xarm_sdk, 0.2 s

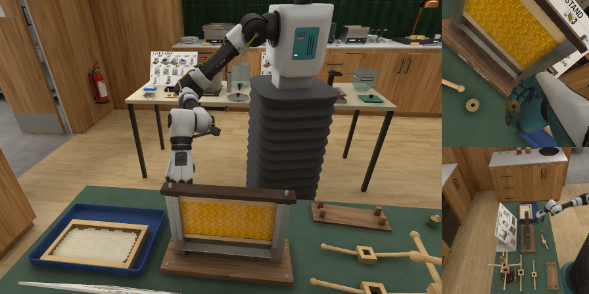R 429 -447 99, 0 0 -100, 100 -5 0, 23, tips 15 27 124, 24 66 125, 7 66 125, -10 43 56, -22 41 51. Base. Camera 1013 -395 599, -86 7 -50, 9 100 -2
arm.set_servo_cartesian([428.9, -447.1, 98.6, 179.8, 0.3, 87.0])
arm.set_gripper_position(206)
arm.move_thumb(15.4, 27.5, 123.9)
arm.move_index(23.7, 65.7, 125.2)
arm.move_middle(6.6, 65.7, 125.0)
arm.move_ring(-10.0, 43.2, 55.7)
arm.move_little(-21.7, 41.5, 51.0)
base.move(0.0, 0.0, 0.0)

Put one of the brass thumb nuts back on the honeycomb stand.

arm.set_servo_cartesian([444.2, -450.9, 154.9, 180.0, -0.3, 94.9])
arm.set_gripper_position(76)
arm.move_thumb(16.2, 39.7, 120.4)
arm.move_index(22.8, 59.7, 123.9)
arm.move_middle(6.3, 59.5, 122.9)
arm.move_ring(-10.1, 43.5, 55.4)
arm.move_little(-21.3, 41.5, 51.0)
base.move(-0.2, 0.1, 0.0)
